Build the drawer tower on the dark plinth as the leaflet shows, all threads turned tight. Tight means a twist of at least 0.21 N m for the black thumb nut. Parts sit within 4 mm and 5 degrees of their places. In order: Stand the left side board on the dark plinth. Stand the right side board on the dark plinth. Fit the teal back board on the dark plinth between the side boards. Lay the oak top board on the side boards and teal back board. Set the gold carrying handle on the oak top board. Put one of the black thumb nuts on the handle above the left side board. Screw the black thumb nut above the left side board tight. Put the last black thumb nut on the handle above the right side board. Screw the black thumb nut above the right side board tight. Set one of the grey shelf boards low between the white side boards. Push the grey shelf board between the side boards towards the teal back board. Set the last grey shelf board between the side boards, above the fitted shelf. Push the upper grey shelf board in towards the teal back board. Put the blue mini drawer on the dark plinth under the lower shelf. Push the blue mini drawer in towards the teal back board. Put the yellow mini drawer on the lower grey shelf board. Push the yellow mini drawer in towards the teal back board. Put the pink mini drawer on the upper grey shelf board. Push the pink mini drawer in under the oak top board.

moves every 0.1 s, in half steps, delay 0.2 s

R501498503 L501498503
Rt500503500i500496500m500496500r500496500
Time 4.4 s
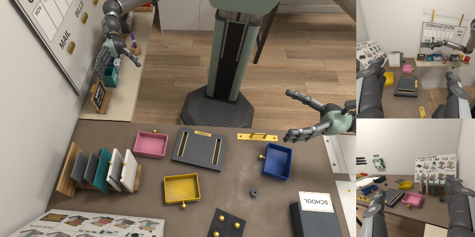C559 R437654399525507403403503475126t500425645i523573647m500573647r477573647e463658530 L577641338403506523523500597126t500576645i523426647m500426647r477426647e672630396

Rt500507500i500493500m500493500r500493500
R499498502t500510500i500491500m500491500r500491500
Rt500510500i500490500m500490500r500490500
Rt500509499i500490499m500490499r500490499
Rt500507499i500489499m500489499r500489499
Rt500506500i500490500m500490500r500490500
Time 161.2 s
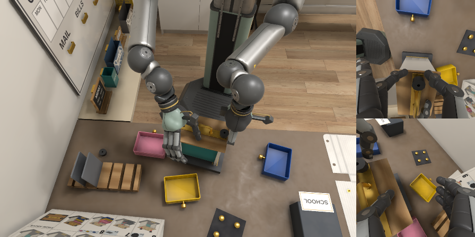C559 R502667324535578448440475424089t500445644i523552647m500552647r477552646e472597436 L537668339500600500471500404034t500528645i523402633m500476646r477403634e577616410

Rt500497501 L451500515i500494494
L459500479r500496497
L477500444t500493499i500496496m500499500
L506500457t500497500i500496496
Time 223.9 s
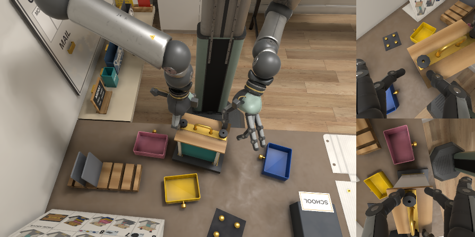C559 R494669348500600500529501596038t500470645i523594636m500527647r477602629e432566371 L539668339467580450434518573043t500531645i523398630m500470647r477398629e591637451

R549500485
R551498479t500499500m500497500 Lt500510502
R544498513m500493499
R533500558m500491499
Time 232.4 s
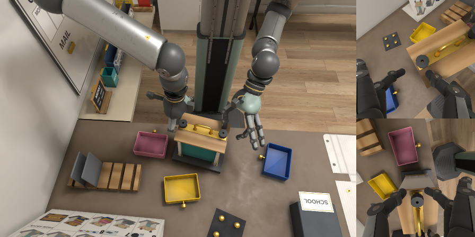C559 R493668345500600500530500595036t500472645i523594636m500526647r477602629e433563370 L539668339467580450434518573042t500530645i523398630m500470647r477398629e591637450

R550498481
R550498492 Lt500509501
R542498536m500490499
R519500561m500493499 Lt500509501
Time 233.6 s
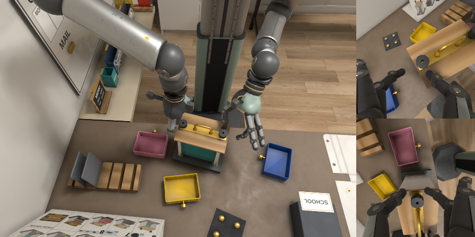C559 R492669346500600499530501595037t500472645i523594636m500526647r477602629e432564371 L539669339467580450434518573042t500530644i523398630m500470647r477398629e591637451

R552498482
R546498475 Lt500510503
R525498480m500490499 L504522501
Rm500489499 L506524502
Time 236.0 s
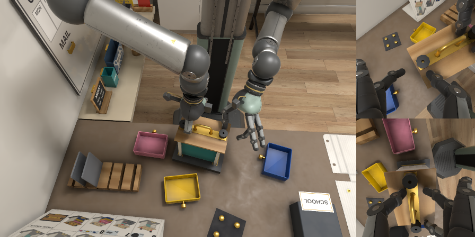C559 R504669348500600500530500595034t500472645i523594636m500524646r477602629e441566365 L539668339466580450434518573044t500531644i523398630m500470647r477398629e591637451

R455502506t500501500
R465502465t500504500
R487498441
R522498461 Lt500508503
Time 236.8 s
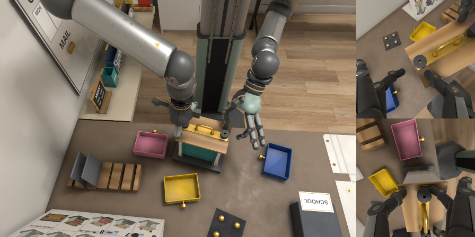C559 R501669341500600500529500596046t500472645i523594636m500536648r477602629e441565365 L539669339467580450435519573039t500527644i523398630m500470647r477398629e591638450

R516500562m500495499 L506524502
R482498540m500501500
R458498518m500504501 L502524505t500508501
R454500518t500499500
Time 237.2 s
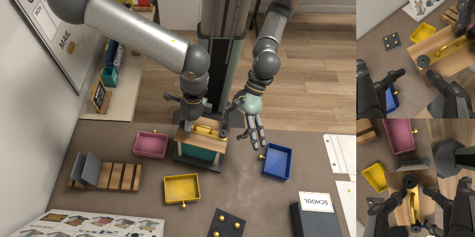C559 R505669348500600500530500596033t500472645i523594636m500523646r477602629e443566364 L539668339466580450434518573044t500532645i523398630m500470647r477398629e591638450

R458502518
R473502498t500504499
R496500477 L502522505
R525498469 Lt500508502
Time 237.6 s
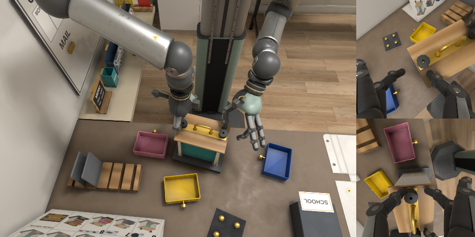C559 R496669350500600500530500596038t500470645i523594636m500526647r477602629e434565369 L539668339467580450434518573044t500532645i523398630m500470647r477398629e591638451

R535498477500500500500t500501500 Lt500508502
R523500492
hold
hold
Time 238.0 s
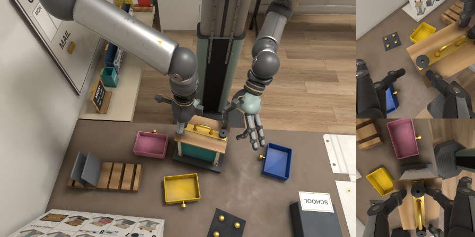C559 R500669345500600500530500595037t500472645i523594636m500527647r477602629e438565367 L539668339467580450434518573043t500531645i523398630m500470647r477398629e591638450

hold
hold
R503498499
hold
hold
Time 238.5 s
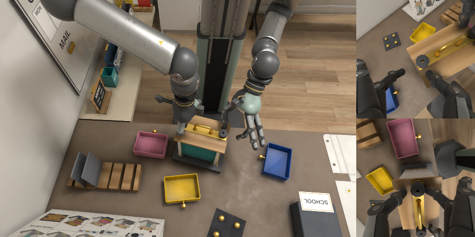C559 R500669345500600500530500596037t500472645i523594636m500527647r477602629e438565367 L539668339467580450434518573043t500531645i523398630m500470647r477398629e591638450

hold
R495500507
R489500511
hold
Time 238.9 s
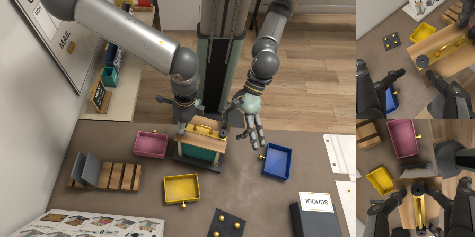C559 R500669345500600500530500596037t500472645i523594636m500527647r477602629e438565366 L539668339467580450434518573043t500531645i523398630m500470647r477398629e591638450

R499500504
hold
hold
hold
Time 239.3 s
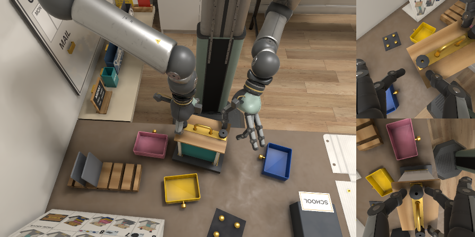C559 R499669346500600500530500596037t500472645i523594636m500527647r477602629e437565368 L539668339467580450434518573043t500531645i523398630m500470647r477398629e591638450

Lt500508501
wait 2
R500500500502500501500t500503500i500508493m500496500
Rt500505500m500495500 Lt500508502
Rm500495500 L505522504
Rt500505500m500495500
Rt500505500m500500499
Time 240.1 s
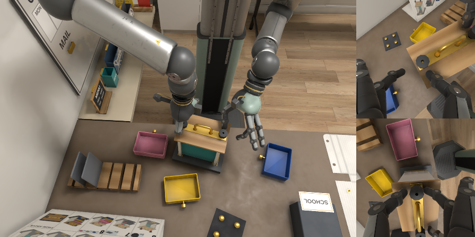C559 R498669346500600501530500596031t500475645i523598634m500524647r477602629e437565367 L539669339467580450434518573043t500531644i523398630m500470647r477398629e591638450

Rt500501500m500498499
Rt500506498i500503497m500488496r500498502
Rt500515494i500501500m500473490r500495505 Lt500508503
R502498501t500523489i500497502m500463481r500494505
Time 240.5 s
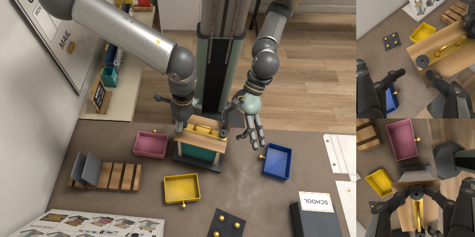C559 R498669346500600501530500596026t500479645i523598633m500523646r477602629e437565367 L539669339467580450434518573043t500531644i523398630m500470647r477398629e591638450

Ri500495504r500494505
Rt500523489i500494505m500464481r500494505
Ri500493505m500464482r500494505
Ri500495503r500493505
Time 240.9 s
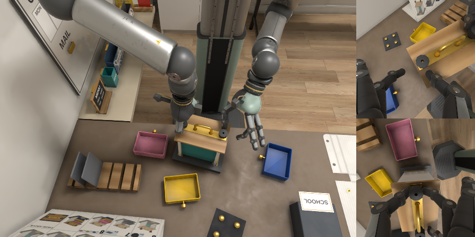C559 R498669346500600501530499595022t500480644i523595636m500520646r477596635e437565367 L539668339467580450434518573043t500531645i523398630m500470647r477398629e591638450

R503496499
Rt500523490i500496503
Ri500494504r500497502
R500496500i500495503
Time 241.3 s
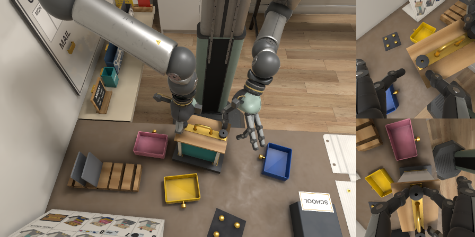C559 R499669346500600501530499595022t500480644i523589640m500520646r477589640e437565367 L539668339467580450434518573042t500530645i523398630m500470647r477398629e591638451

Ri500500499 Lt500509502
R500498500499508502500i500501499
R500498500499520502500i500498501m500464481e503494497
R502496501500528500500i500495502
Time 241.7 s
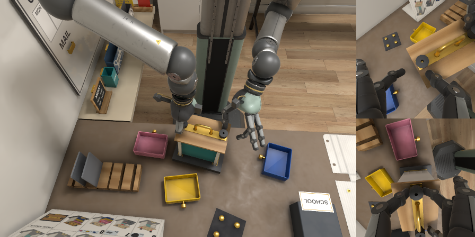C559 R498669346500600501532499595022t500481644i523585642m500520646r477587641e437566367 L539668339467580450434518573043t500531645i523398630m500470647r477398629e591638451

R502496501500530500500
R500498500499532502500
R500498500497532501500i500497501
R502496501498532499500
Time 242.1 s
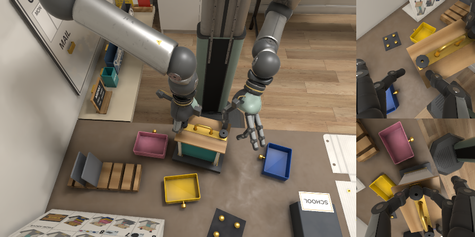C559 R498669346499600501552500585022t500481644i523580644m500520646r477587641e437566367 L539668339467580450434518573043t500531645i523398630m500470647r477398629e591637451

R502496501500530500500 Lt500509501
R502498501500530500500
R502498501500532500500
R500496500499528502500
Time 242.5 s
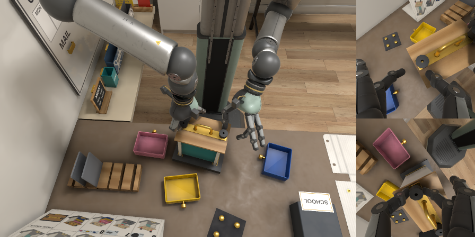C559 R499669346500600501570500571022t500480644i523578645m500520646r477587641e437567368 L539669339467580450434518573043t500531644i523398630m500470647r477398629e591637451

R501496498499518502500
R503498499500512500500
R502498501498512499500
R500498500498512499500
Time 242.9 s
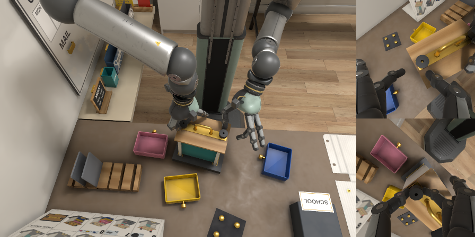C559 R499669346500600501580500560022t500481644i523578645m500520646r477587641e437568368 L539669339467580450434518573043t500531644i523398630m500470647r477398629e591637451

R500498500500512500500 Lt500510503
R503496499499512502500
R503496499499512502500
R502496501500512500500
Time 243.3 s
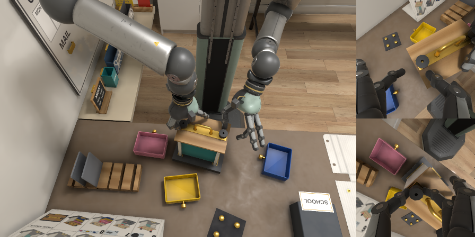C559 R498669346500600501584500554022t500481644i523578645m500520646r477587641e436569368 L539668339467580450434518573043t500531644i523398630m500470647r477398629e591637450

R500498500500512500500
R500498500500512500500e503494497
R500498500500512500500
R503496499499512502500e504490495
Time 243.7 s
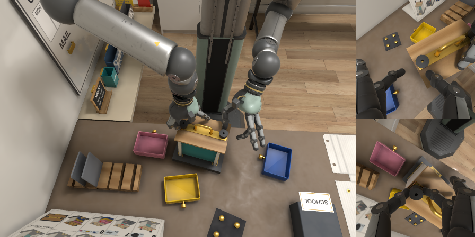C559 R498669346500600501588500547022t500481644i523578645m500520646r477587641e436568368 L539668339467580450434518573043t500531645i523398630m500470647r477398629e591637451

R503496499499512502500e505486493
R503498499500512500500
R500498500500512500500 Lt500510502
R500498500500512500500e501492498
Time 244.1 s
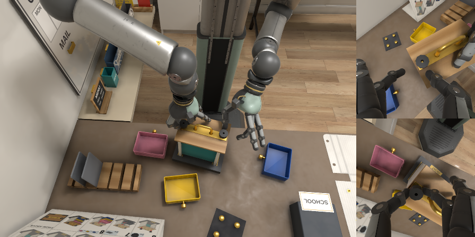C559 R499669346500600501592500540022t500481644i523578645m500520646r477587641e437567368 L539668339467580450434518573043t500530645i523398630m500470647r477398629e591638451

R500498500499512502500
R502496501499510502500
R502498501500498500500
hold
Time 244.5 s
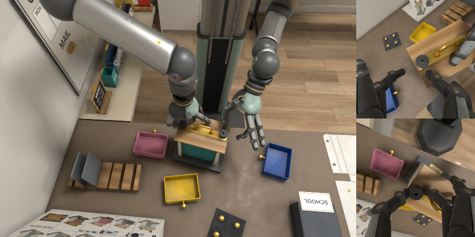C559 R498669347499600501594500533022t500480644i523578645m500520646r477587641e437566367 L539668339467580450434518573043t500531645i523398630m500470647r477398629e591638451

hold
hold
hold
Rt500516494m500473489
Rt500505499m500492498 L503520503
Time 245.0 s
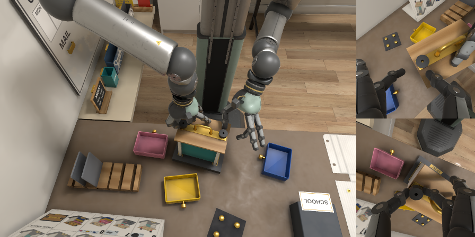C559 R498669347500600501593500536022t500480644i523578645m500520646r477587641e437566367 L539668339467580450434518573043t500531645i523398630m500470647r477398629e591638451

Rt500499500m500500501 Lt500509501
Rm500501500 L505516504
R502498501t500500499 L505508504
R502494501t500500499m500500499 L502498505
R501480503t500497499m500502499 L502480505
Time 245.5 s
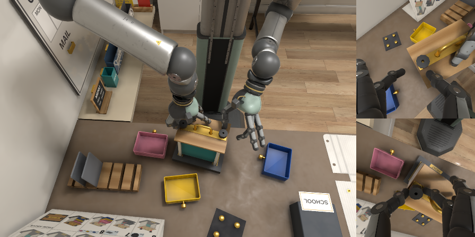C559 R498669346500600501593500536026t500478645i523578645m500523647r477587641e437566367 L539668339467581451434518573044t500532645i523398630m500470647r477398629e592638450

R501464503t500492500i500509495m500507499r500506496 L503462503
R500452504t500490501i500514493m500508500r500511492e496468499 L502450501t500497500
R501446503t500493501i500518489m500505501r500511492e500446494 L501452503t500494500
R501452503i500515490r500509493e502450494 L501470503t500493499e517504472
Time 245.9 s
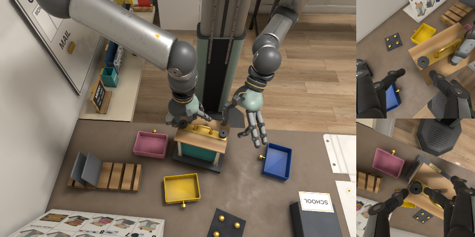C559 R498664346500600501593500535034t500474644i523582643m500526646r477590640e436564367 L539663339468581451435519573051t500539646i523398630m500470647r477398629e597639446

R504462501i500511492r500506495e501460496 Le498498495
R501468503r500504496e505462498
R499476504i500503497r500503497e503472499
R501486503e503488499
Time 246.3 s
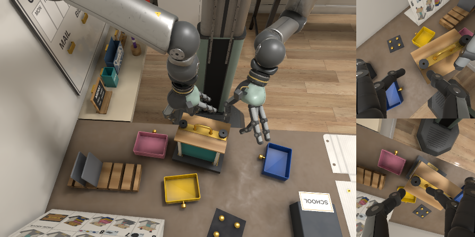C559 R499653346500600501594500535043t500469645i523601630m500530647r477600631e436551367 L539658339468581451435519574044t500532645i523398630m500470647r477398629e602639441

Ri500501499r500504496e501496498
Ri500502498
hold
R501498503i500504496
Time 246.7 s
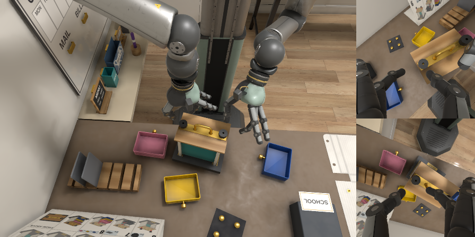C559 R498652346500600501593500535043t500469645i523599632m500530647r477599632e436549367 L539658339468581451435519574044t500532645i523398630m500470647r477398629e602639441

Ri500504496
R500498504
hold
hold
hold
